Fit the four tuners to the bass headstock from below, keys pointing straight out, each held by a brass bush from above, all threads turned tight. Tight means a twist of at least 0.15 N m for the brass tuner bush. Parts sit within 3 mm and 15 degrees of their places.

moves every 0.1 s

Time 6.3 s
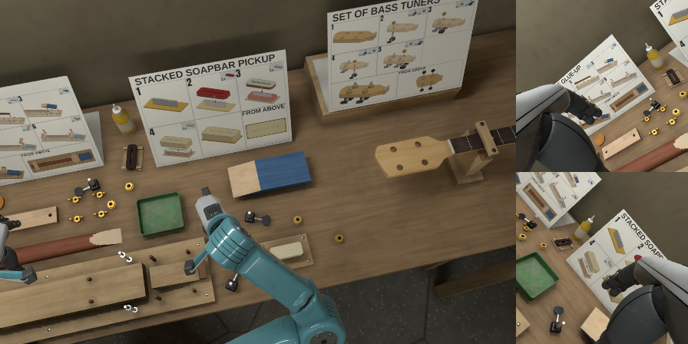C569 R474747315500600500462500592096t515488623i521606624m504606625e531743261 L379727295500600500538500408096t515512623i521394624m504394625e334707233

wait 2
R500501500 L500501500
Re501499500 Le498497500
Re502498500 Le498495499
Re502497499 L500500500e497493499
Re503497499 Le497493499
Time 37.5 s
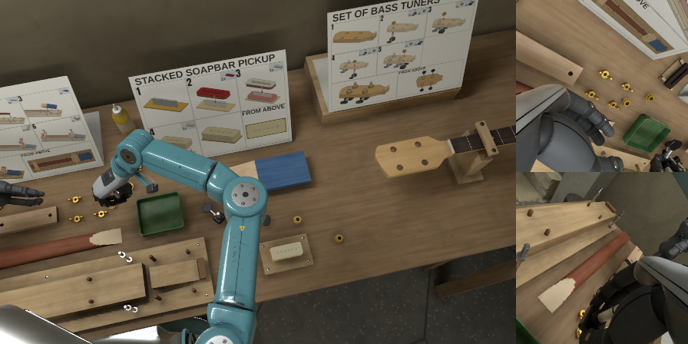C569 R407778339500600500407500464024t515526625i523565625m506565625e492727321 L360769338599512499512401500024t515473624i524434625m506434625e309726267

R450477480500504500500e464486503
R450480480500505500500e462486501
R450482481500505501500e462487498
R456488483500507501500
R465494486500508501500
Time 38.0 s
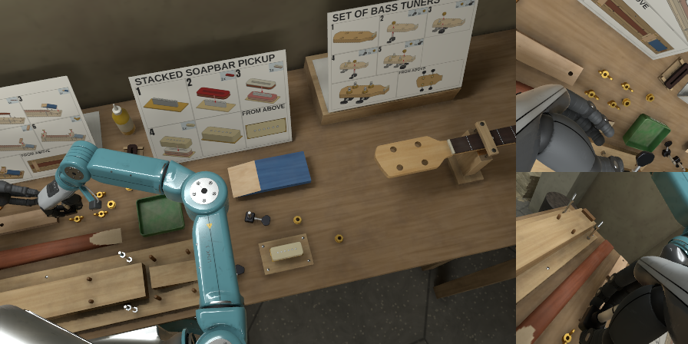C569 R381768329500600500404500474024t515526625i523565625m506565625e472720320 L360769338599512499512401500024t515473624i524434625m506434625e309726267

R480499492500506500500
hold
hold
hold
Rt502525492i499490497m500488496 L507500500500500501500
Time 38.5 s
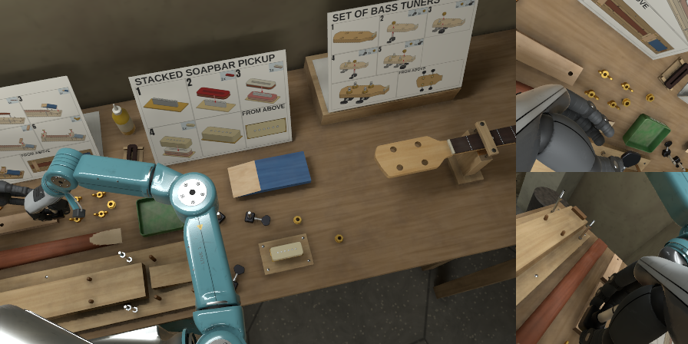C569 R376768327501600500402500479024t515526625i523565625m506565625e468719320 L360769338599512499512401500024t515473624i524434625m506434625e309726267

Rt501523493i499491497m500489496 L513500500499500502500t500497500i500503500m500503500
Rt501521494 L519500499499501502500t500496500i500501500m500501500
Rt501520494i499492498m500490496 L522501499499501502500t501491498i499504499m500504499
Rt501519494 L520502500t500498500i500501500m500501500
Rt501519495 L516502500t501494498i500504499m500504499
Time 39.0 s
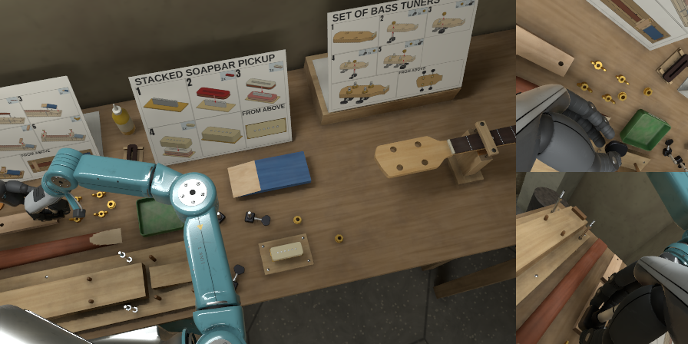C569 R376768327500600500402500479025t515526625i524566625m507565626e468719320 L369769338599515498515401501015t516467624i523437625m506437625e310726269

Rt501518495 L512501499t500501500i500499500m500500501
Ri499492498 L508501500t500503500i500499500
Ri499493498
L501500500
Rm499491497 Lt500499501i500501501m500503500
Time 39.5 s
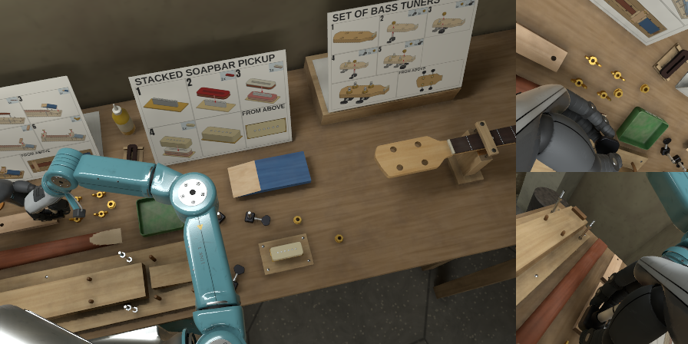C569 R376768327500600500402500479025t515526625i524566625m507565626e468719320 L373770338599515498515401501018t515469624i524437625m506437626e311726269

Lt500497501i500503501m500506500
Li500504500
Lt500495500i500506500m500506500
Lt500495500i500506500m500506500
Lt500495500i500506500m500506500
